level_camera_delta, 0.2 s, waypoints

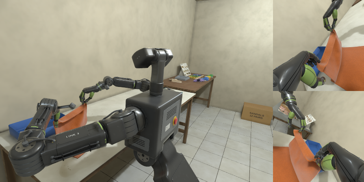R -342 405 1095, -34 93 -12, -87 -36 -32, 0, tips 13 47 122, 23 57 126, 3 57 126, -13 49 122, -27 51 109. L -432 441 867, -12 95 28, 35 31 -89, 50, tips 15 -15 124, 21 -80 126, 4 -80 126, -13 -80 122, -28 -82 109. Base. Camera 1438, 1 27 96, 100 -5 0

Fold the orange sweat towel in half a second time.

R478496511499504503500t506524487i497480492m502489495r500500500l500501500 L481497511502498501499t500500500i500501500m500500499r500500500l500501500 B500500500
